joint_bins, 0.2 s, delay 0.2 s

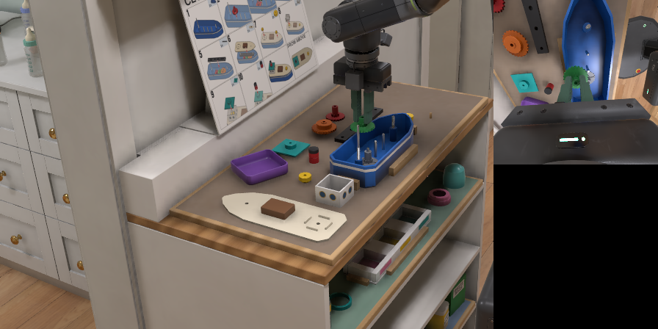R joints 16 27 87 0 66 82, 485 -193 115, 0 0 -100, -99 14 0, 14. Torso joints 366. Base. Camera -49 1303 857, 43 -77 -47, -89 -44 -8

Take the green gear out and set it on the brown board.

126 145 114 128 126 130 0 128 128 128 128
